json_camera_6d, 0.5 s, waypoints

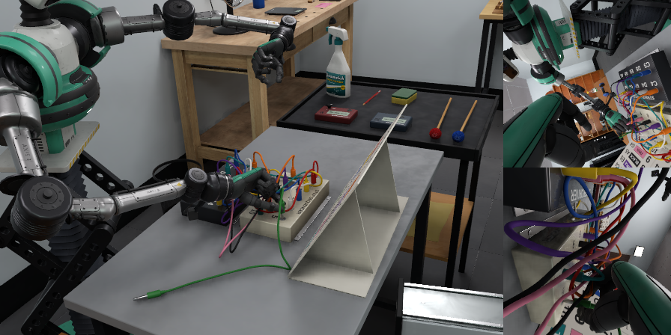R 66 89 1272, 87 50 1, 31 -55 77, 2, tips 13 35 125, 16 58 125, 6 45 63, -10 43 56, -22 42 51. L 58 -248 1506, 27 77 -58, 96 -17 21, 8, tips 15 -30 124, 15 -63 125, 6 -43 74, -10 -40 66, -22 -39 59. Base. Camera 1550, -7 -89 -46
{"right": {"position": [0.066, 0.089, 1.272], "rotation": [-0.388, 0.669, 0.633, 0.311, -0.552, 0.774], "gripper": 0.002, "thumb": [0.013, 0.035, 0.125], "index": [0.016, 0.058, 0.125], "middle": [0.006, 0.045, 0.063], "ring": [-0.010, 0.043, 0.056], "little": [-0.022, 0.042, 0.051]}, "left": {"position": [0.058, -0.248, 1.506], "rotation": [-0.064, 0.617, 0.785, 0.962, -0.172, 0.214], "gripper": 0.008, "thumb": [0.015, -0.030, 0.124], "index": [0.015, -0.063, 0.125], "middle": [0.006, -0.043, 0.074], "ring": [-0.010, -0.040, 0.066], "little": [-0.022, -0.039, 0.059]}, "base": [0.000, 0.000, 0.000]}

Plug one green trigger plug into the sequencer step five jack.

{"right": {"position": [0.068, 0.095, 1.274], "rotation": [-0.394, 0.673, 0.626, 0.311, -0.544, 0.780], "gripper": 0.000, "thumb": [0.017, 0.051, 0.120], "index": [0.019, 0.043, 0.120], "middle": [0.006, 0.045, 0.063], "ring": [-0.010, 0.043, 0.056], "little": [-0.021, 0.042, 0.051]}, "left": {"position": [0.058, -0.248, 1.506], "rotation": [-0.065, 0.617, 0.785, 0.962, -0.171, 0.214], "gripper": 0.009, "thumb": [0.015, -0.029, 0.125], "index": [0.015, -0.063, 0.126], "middle": [0.006, -0.043, 0.074], "ring": [-0.010, -0.040, 0.065], "little": [-0.021, -0.040, 0.059]}, "base": [0.000, 0.000, 0.000]}
